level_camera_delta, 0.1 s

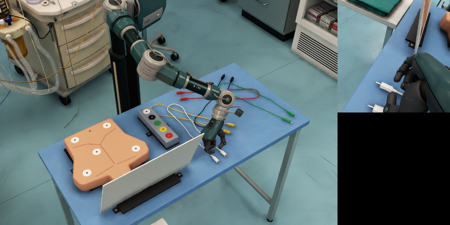R 188 1299 1125, 25 94 -24, -80 6 -60, 11, tips 17 29 106, 18 66 108, 6 43 74, -10 40 66, -22 39 60. Base. Camera 1340, -1 69 72, 100 1 0

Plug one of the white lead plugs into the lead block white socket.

R500508495499502499501t500500500i500500500m500500500r500500500l501500500 B500500500
